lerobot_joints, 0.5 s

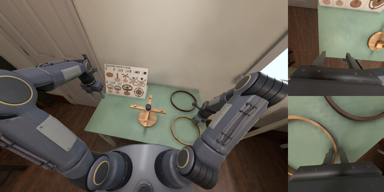R joints 25 37 -17 110 -13 22 -58, 356 -425 21, 1 0 -100, 53 -85 0, 22. L joints -12 19 -21 95 -14 65 -13, 453 294 261, 0 0 -100, -20 -98 0, 67. Torso joints 556. Base. Camera 48 -3 763, 62 -1 -79, -2 -100 0
{"right_j1.pos": 24.6, "right_j2.pos": 36.8, "right_j3.pos": -17.5, "right_j4.pos": 109.9, "right_j5.pos": -13.2, "right_j6.pos": 22.4, "right_j7.pos": -57.9, "right_grip.pos": 20, "left_j1.pos": -12.3, "left_j2.pos": 18.9, "left_j3.pos": -20.7, "left_j4.pos": 95.0, "left_j5.pos": -14.4, "left_j6.pos": 65.4, "left_j7.pos": -13.1, "left_grip.pos": 61, "t1.pos": 556.0, "forward.pos": 0.0, "left.pos": 0.0, "turn_left.pos": 0.0}

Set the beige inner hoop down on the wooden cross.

{"right_j1.pos": 24.2, "right_j2.pos": 37.5, "right_j3.pos": -18.0, "right_j4.pos": 109.8, "right_j5.pos": -13.5, "right_j6.pos": 21.9, "right_j7.pos": -57.4, "right_grip.pos": 0, "left_j1.pos": -12.3, "left_j2.pos": 18.9, "left_j3.pos": -20.7, "left_j4.pos": 95.0, "left_j5.pos": -14.4, "left_j6.pos": 65.4, "left_j7.pos": -13.1, "left_grip.pos": 61, "t1.pos": 556.0, "forward.pos": 0.0, "left.pos": 0.0, "turn_left.pos": 0.0}
